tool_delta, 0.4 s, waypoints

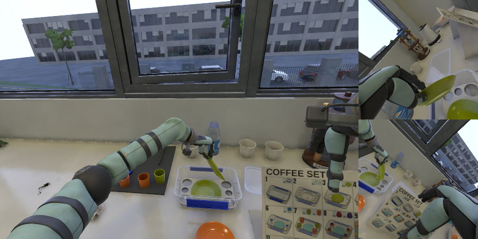R 237 207 230, 0 100 0, 38 0 93, 81, tips 13 -10 103, 18 89 104, 3 90 105. L 95 429 546, 19 98 8, -91 21 -37, 0, tips 12 -33 104, 22 -40 104, 3 -44 105. Base. Camera 1393, -2 43 90, 100 5 0

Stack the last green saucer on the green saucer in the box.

R499501500500500500500 L498503519t504490497i494508496m501505497 B500500500
